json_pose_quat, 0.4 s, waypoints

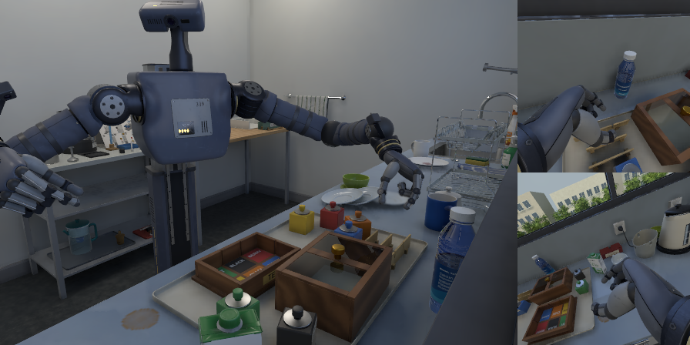R 499 -372 247, 17 80 -57, 98 -20 1, 29, tips 15 15 125, 15 73 126, 6 44 74, -10 40 67, -21 39 60. L 642 290 150, 17 -57 -80, -95 -30 0, 28, tips 15 -15 125, 15 -72 126, 6 -44 74, -10 -40 66, -21 -39 60. Base. Camera 1124 -412 431, -81 53 -26, 54 84 0
{"right": {"position": [0.499, -0.372, 0.247], "rotation": [0.289, -0.686, -0.561, -0.361], "gripper": 0.029, "thumb": [0.015, 0.015, 0.125], "index": [0.015, 0.073, 0.126], "middle": [0.006, 0.044, 0.074], "ring": [-0.010, 0.040, 0.067], "little": [-0.021, 0.039, 0.060]}, "left": {"position": [0.642, 0.290, 0.150], "rotation": [0.187, 0.765, -0.562, 0.251], "gripper": 0.028, "thumb": [0.015, -0.015, 0.125], "index": [0.015, -0.072, 0.126], "middle": [0.006, -0.044, 0.074], "ring": [-0.010, -0.040, 0.066], "little": [-0.021, -0.039, 0.060]}, "base": [0.000, 0.000, 0.000]}

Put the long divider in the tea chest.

{"right": {"position": [0.500, -0.372, 0.247], "rotation": [0.289, -0.687, -0.561, -0.361], "gripper": 0.018, "thumb": [0.015, 0.021, 0.125], "index": [0.015, 0.070, 0.126], "middle": [0.007, 0.044, 0.074], "ring": [-0.010, 0.040, 0.066]}, "left": {"position": [0.656, 0.297, 0.092], "rotation": [0.143, 0.788, -0.566, 0.195], "gripper": 0.016, "thumb": [0.015, -0.021, 0.125], "index": [0.015, -0.064, 0.126], "middle": [0.006, -0.043, 0.075]}, "base": [0.000, 0.000, 0.001]}
